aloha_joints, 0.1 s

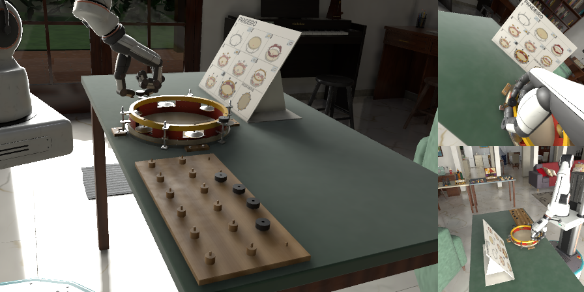R joints -26 7 141 -95 24 112, 491 148 55, 0 -1 -100, 99 -15 0, 14, tips 24 42 155, 25 92 156, 9 62 105, -14 58 93, -30 56 85. Torso joints 489. Base. Camera -146 -936 426, 61 69 -38, 76 -64 6
[-0.462, 0.123, 2.464, -1.655, 0.413, 1.957, 0.10, 0.024, 0.042, 0.155, 0.025, 0.092, 0.156, 0.009, 0.062, 0.105, -0.014, 0.058, 0.093, -0.030, 0.056, 0.085, 0.489, 0.000, 0.000, 0.000]

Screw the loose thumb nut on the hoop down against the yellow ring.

[-0.459, 0.121, 2.466, -1.659, 0.407, 1.967, 0.10, 0.024, 0.042, 0.155, 0.024, 0.091, 0.156, 0.009, 0.062, 0.105, -0.014, 0.057, 0.093, -0.030, 0.056, 0.084, 0.489, 0.000, 0.000, 0.000]
